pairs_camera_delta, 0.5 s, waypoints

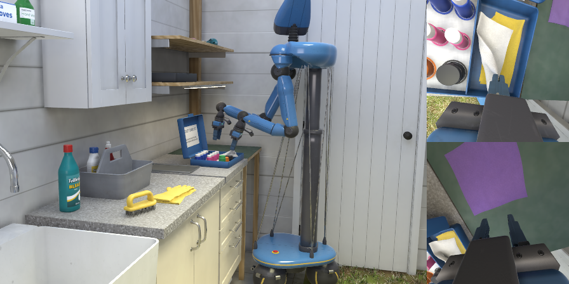R 23 -29 3301, -14 97 20, 45 -12 88, 43. L 126 40 3027, -28 90 33, 32 -24 92, 2. Base. Camera 538, 1 -99 -14

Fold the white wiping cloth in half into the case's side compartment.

R: position x=+0 y=+0 z=+0 | L: position x=-2 y=+30 z=-21 rotation rx=+1.7 ry=-0.3 rz=-0.7 grip=-2 | base forward=+0 left=+0 turn_left=+0.0
